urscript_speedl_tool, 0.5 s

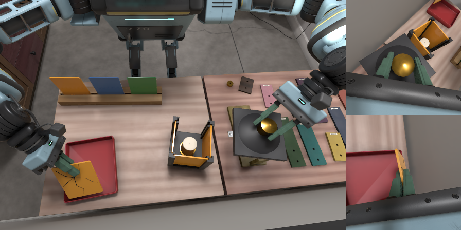R -251 572 78, 51 75 -41, 17 -56 -81, 3. L 271 462 175, -54 75 -39, -60 -1 80, 42. Base. Camera 1474, 5 91 41, 100 -5 0

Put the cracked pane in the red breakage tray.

speedl(in_tool([-0.007, -0.040, 0.053, -0.01, -0.03, 0.00]), a=5) # right
rq_move(255) # right
speedl(in_tool([0.000, 0.000, 0.000, 0.00, 0.00, 0.00]), a=5) # left
rq_move(180) # left
set_base([0.000, 0.000, 0.000])
